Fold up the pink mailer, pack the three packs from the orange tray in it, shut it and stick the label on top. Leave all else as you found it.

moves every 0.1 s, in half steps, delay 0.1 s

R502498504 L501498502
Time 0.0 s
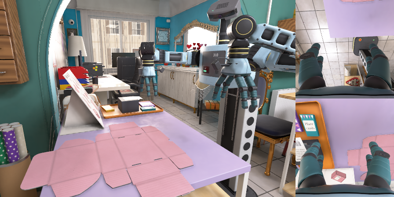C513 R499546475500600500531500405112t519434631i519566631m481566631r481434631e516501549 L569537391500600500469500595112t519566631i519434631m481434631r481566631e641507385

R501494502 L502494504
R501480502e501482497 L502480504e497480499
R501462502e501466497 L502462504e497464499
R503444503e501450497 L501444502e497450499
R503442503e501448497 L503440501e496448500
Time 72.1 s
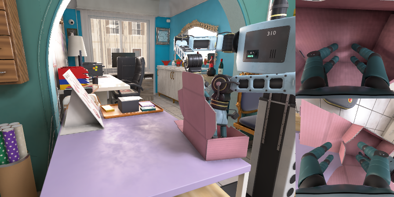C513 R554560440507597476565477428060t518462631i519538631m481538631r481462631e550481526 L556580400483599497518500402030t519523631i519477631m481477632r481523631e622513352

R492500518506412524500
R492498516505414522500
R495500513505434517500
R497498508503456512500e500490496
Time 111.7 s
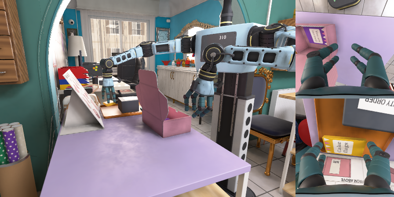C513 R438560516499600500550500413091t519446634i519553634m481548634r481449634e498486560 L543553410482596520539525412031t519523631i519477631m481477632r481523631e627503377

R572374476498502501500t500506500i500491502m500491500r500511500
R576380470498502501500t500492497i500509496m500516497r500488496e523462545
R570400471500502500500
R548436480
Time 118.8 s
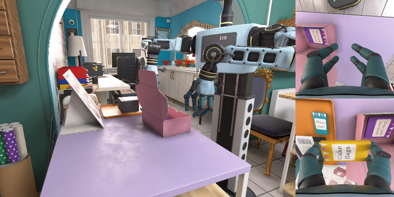C513 R504547481490599497541501409111t519437632i519564631m481564631r481437631e498479558 L544552410482596519539525412031t519523631i519477631m481477632r481523631e627504377

R582542386496498502500e474510359
R575544382495500504500
R565548386
R557558396
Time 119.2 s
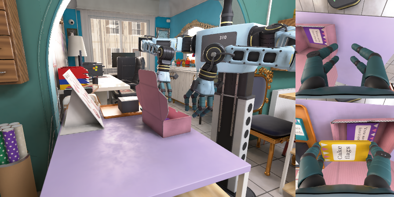C513 R517554462488599496541501409111t519437632i519564631m481564631r481437631e495482533 L544553410482596519539525412031t519523631i519477631m481477632r481523631e627503377

R539576421500498494500
R523592447502498488500
R508594473503498486500e512548462
R502586490
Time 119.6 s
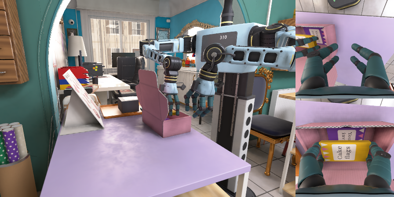C513 R522568451493600498542501409111t519437632i519564631m481564631r481437631e498490520 L544553410482596520539525412031t519523631i519477631m481477632r481523631e627503377

R499566498500500494500
R501548502
R501526502
hold
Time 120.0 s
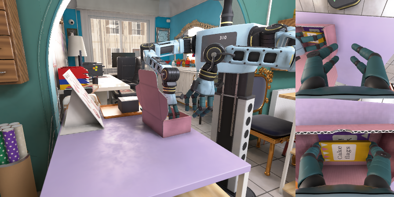C513 R522578451496600498542500409111t519437632i519564631m481564631r481437631e499495518 L544552410482596520539525412031t519523631i519477631m481477632r481523631e627503377

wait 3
Rt500508502i500489503m500483504r500513503
Rt500503501i500496502m500495502r500504502
Rt500499500i500501500m500501500r500499500
Rt500497499i500503499m500503499r500497499
Rt500495498i500504498m500504498r500496498
Rt500495498i500504498m500505498r500495498
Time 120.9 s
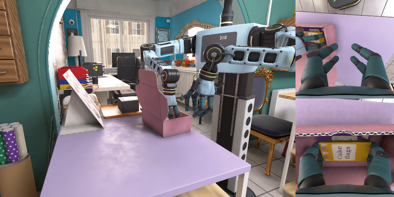C513 R522578451496600498542500409112t519433630i519568630m481567630r481433630e499495518 L544553410482596520539526412031t519523631i519477631m481477632r481523631e627503377

Rt500495498
Rt500498499i500501499m500502499
R501496502r500499500
R501480502
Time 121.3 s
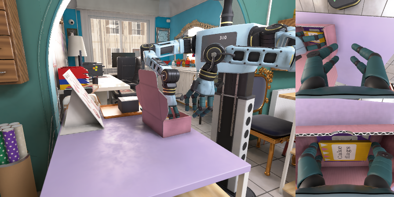C513 R522578451496600498542500409112t519429629i519570629m481570628r481430629e499495518 L544553410482596520539526412031t519523631i519477631m481477632r481523631e627503377

R502454504499500503500
R504410514497500508500
R507380523495500513500m500500501
R506392526495500513500
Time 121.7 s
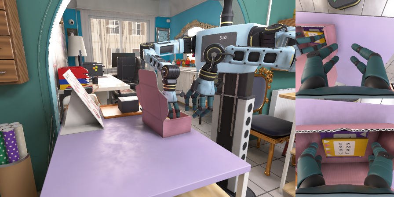C513 R522569451493600496542500409112t519430629i519570628m481570628r481430629e497489522 L544553410482596520539526412031t519523631i519477631m481477632r481523631e627503377

R506428519496500510500e495460515
R504466509e498476505
R502486504
hold
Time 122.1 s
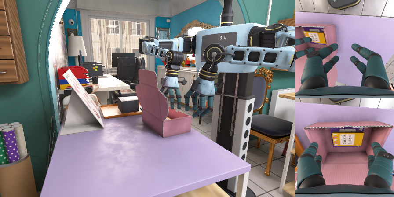C513 R523557454487599494542499409112t519430629i519570628m481570629r481430629e496483524 L544553410482596520539526412031t519523631i519477631m481477632r481523631e627503377

hold
hold
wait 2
R499500503
hold
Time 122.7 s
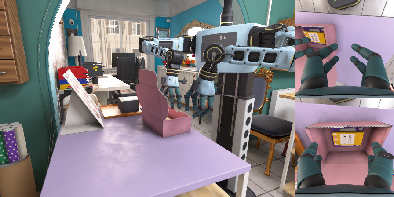C513 R522557454487599494542500409112t519430629i519570628m481570629r481430629e496483524 L544553410482596520539525412031t519523631i519477631m481477632r481523631e627503377

R500500504
hold
hold
R501500502
hold
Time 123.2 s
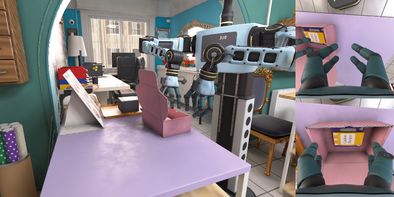C513 R522557454487599494542500409112t519430629i519570628m481570629r481430629e496483524 L544553410482596520539525412031t519523631i519477631m481477632r481523631e627503377

R492498523501502497500t500511503i500491503m500485502r500514502
R480496560503506492500i500490503
R468494596504510490500t500509502m500488501r500511501
R462492618505512487500t500513500i500486501m500488500r500512500
R461494625505512487500t500511500i500488500m500489500r500512500
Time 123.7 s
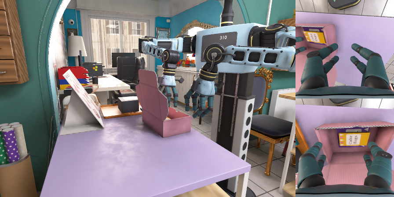C513 R518556464491600496539499408105t519440631i519561631m481557631r481443631e495483539 L544553409481596520539526412031t519523631i519477631m481477632r481523631e627503377

R460502623504510490500t500511500i500489500m500488500r500512500e517498634
R460512623503508492500t500511500i500489500m500490500r500511500e530500628
R459522621504506494500t500504500i500490500m500496500r500505500
R459528621505504496500t500504500i500496500m500496500r500504500
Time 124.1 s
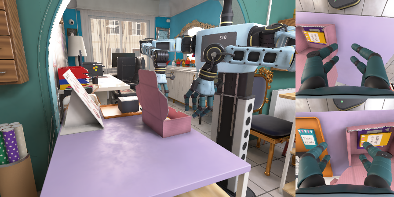C513 R511557485497600497534499406076t519455631i519547631m481544631r481456631e499483562 L544552410481596520539526412031t519523631i519477631m481477632r481523631e627503377

R459534619t500503500i500496500
R457538622504504498500i500497500m500495500r500505500
R457542622504504498500t500502500i500498500m500499500r500501500
R466536601t500504500i500494500m500493500r500507500
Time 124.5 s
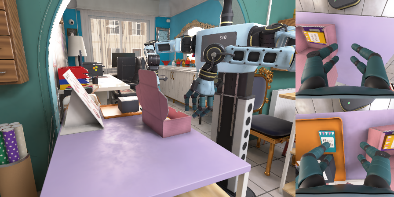C513 R503563505499600499532499405068t519458631i519542631m481541631r481459631e509486581 L544552410482596520539526412031t519523631i519477631m481477632r481523631e627503377

R480522562t500500499i500499500m500501500r500499500
R493508525502500499500t500499500
Rt500498500i500502500
hold
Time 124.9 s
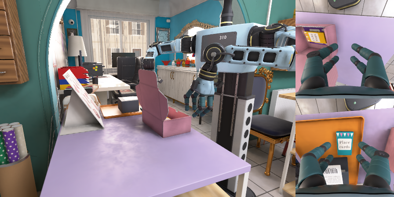C513 R500567515500600499531500405065t519459631i519540631m481540631r481460631e514486586 L544552410482596519539525412031t519523631i519477631m481477632r481523631e627503377

hold
hold
hold
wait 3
R504522498500502500500
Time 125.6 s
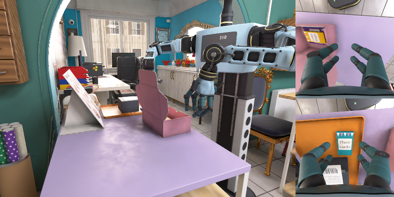C513 R499567515500600500531500405067t519458631i519541631m481541631r481459631e514486586 L544552410482596520539525412031t519523631i519477631m481477632r481523631e627503377

R504544500
R504560500500502500500
R504560500
R503554501
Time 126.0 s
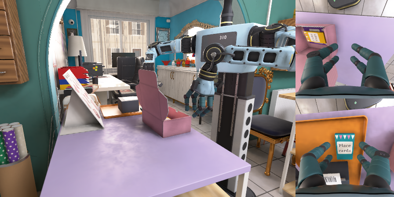C513 R500576515500600500530500405067t519458631i519541631m481541631r481459631e511488583 L544552410482596519539525412031t519523631i519477631m481477632r481523631e627503377

R503546501
R503530501
hold
hold
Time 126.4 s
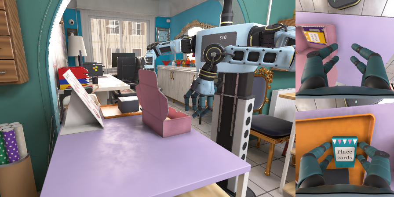C513 R500581515500600500530500405067t519458631i519541631m481541631r481459631e510489581 L544552410482596519539525412031t519523631i519477631m481477632r481523631e627503377

R500504500500502500500
hold
hold
Rt500512500i500488500m500488500r500512500
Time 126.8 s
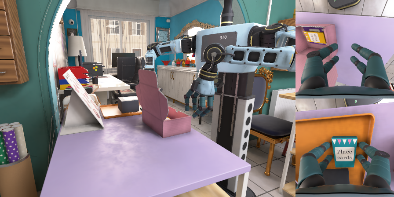C513 R500581515500600500529500404067t519458631i519541631m481541631r481459631e510489581 L544552410482596520539525412031t519523631i519477631m481477632r481523631e627503377

hold
Rm500489500
R503504501t500504499i500493499m500493499r500507499
Rt500507499i500487498m500488498r500512498
